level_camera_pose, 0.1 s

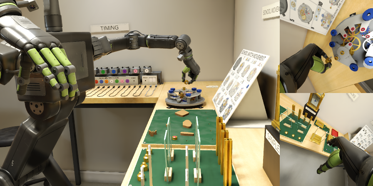R -177 89 472, 0 100 0, 93 0 -36, 96, tips 15 -12 123, 21 106 124, 4 106 125, -13 107 122, -28 104 102. L 242 253 1396, -31 82 49, -89 -42 15, 7, tips 18 -31 124, 16 -61 125, 7 -45 63, -10 -43 56, -22 -42 51. Base. Camera 344, -1 21 98, 100 5 0
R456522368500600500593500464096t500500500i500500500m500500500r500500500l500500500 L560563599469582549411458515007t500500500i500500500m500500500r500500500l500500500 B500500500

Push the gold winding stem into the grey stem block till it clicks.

L561565604470582549411458515000t503463483i507535481
